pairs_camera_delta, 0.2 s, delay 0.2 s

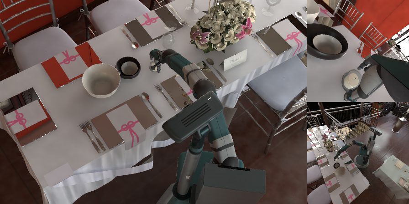R 10 -207 2378, -4 50 87, -42 -80 44, 52, tips 16 1 125, 15 92 126, 7 44 68. Camera 1999, 4 -50 -86

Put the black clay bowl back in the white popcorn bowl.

position x=+0 y=-1 z=-2 rotation rx=+0.0 ry=-0.1 rz=+0.0 grip=+1 thumb thumb_x=+0 thumb_y=+0 thumb_z=+0 index index_x=+0 index_y=+0 index_z=+0 middle middle_x=+0 middle_y=+0 middle_z=+5
